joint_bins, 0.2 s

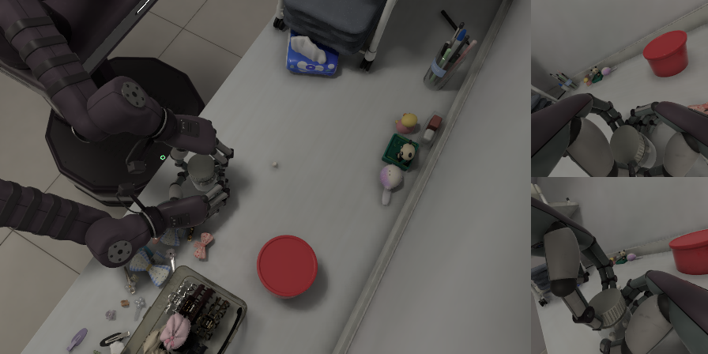R joints 55 55 27 103 -135 -45 99, 561 -196 41, -25 84 -49, 93 34 11, 54, tips 16 8 140, 21 76 141, 4 76 141, -13 72 136, -27 70 121. L joints -82 83 -52 80 9 46 81, 559 -193 85, -1 0 -100, -85 -53 1, 50, tips 16 -9 140, 24 -75 140, 6 -74 140, -9 -36 57, -23 -35 53. Torso joints 476. Camera 847 -444 913, -17 33 -93, 86 51 2

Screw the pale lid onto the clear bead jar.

128 128 128 128 128 128 128 87 128 128 128 128 128 128 128 128 128 128 128 128 128 128 128 133 106 142 154 118 77 74 79 128 128 128 128 128 128 128 128 128 128 128 128 128 128 128 128
